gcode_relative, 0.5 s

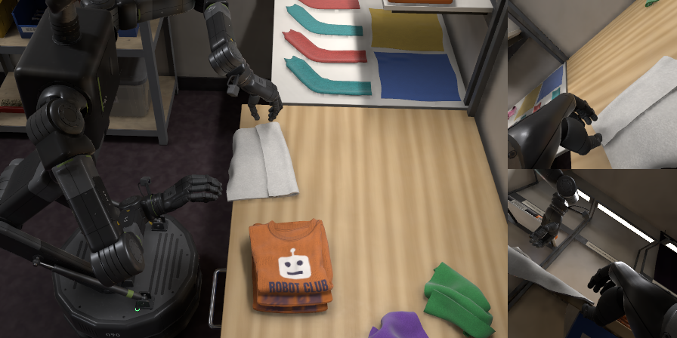R 363 -133 810, 92 16 -34, 34 7 94, 30, tips 15 24 124, 21 69 125, 4 69 125, -13 70 121, -28 71 109. L 490 104 875, 0 0 -100, -100 -7 0, 24, tips 14 -27 125, 21 -66 125, 4 -67 125, -13 -67 122, -28 -69 109. Base. Camera 519 -1150 2009, -3 68 -74, 100 4 0

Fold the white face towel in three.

T2 G91 G1 X8.0 Y-1.3 Z-24.5 A-0.5 B0.0 C1.8 S24.0
